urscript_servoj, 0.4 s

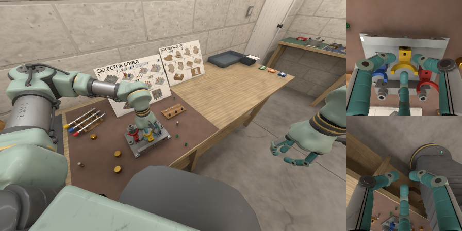R joints 107 64 -97 127 -116 113 54, 376 -300 993, 0 0 -100, -88 47 0, 23, tips 0 -20 147, 16 10 146, -16 9 146. L joints 99 51 -109 126 -118 91 -140, 391 224 891, -2 -2 -100, -99 12 2, 37, tips 0 27 146, 23 -13 147, -23 -13 146. Torso joints 339. Base. Head 15 46. Camera 103 21 1374, 67 18 -72, 26 -97 0
servoj([1.8657, 1.1226, -1.6883, 2.2243, -2.0278, 1.9664, 0.9463]) # right
rq_move(214) # right
set_thumb([0.000, -0.020, 0.147]) # right
set_index([0.016, 0.010, 0.146]) # right
set_middle([-0.016, 0.009, 0.146]) # right
servoj([1.7263, 0.8871, -1.9013, 2.1997, -2.0591, 1.5842, -2.4375]) # left
rq_move(188) # left
set_thumb([0.000, 0.027, 0.146]) # left
set_index([0.023, -0.013, 0.147]) # left
set_middle([-0.023, -0.013, 0.146]) # left
set_torso([0.339])
set_base([0.000, 0.000, 0.0000])
set_head([0.2626, 0.8062])

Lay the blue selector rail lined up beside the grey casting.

set_thumb([0.000, -0.021, 0.147]) # right
set_index([0.017, 0.009, 0.146]) # right
set_middle([-0.016, 0.010, 0.146]) # right
servoj([1.7991, 0.9938, -1.8024, 2.1899, -2.0059, 1.7448, -1.9392]) # left
set_thumb([0.000, 0.026, 0.146]) # left
set_index([0.023, -0.012, 0.146]) # left
set_middle([-0.023, -0.013, 0.147]) # left
set_base([0.000, 0.000, 0.0001])
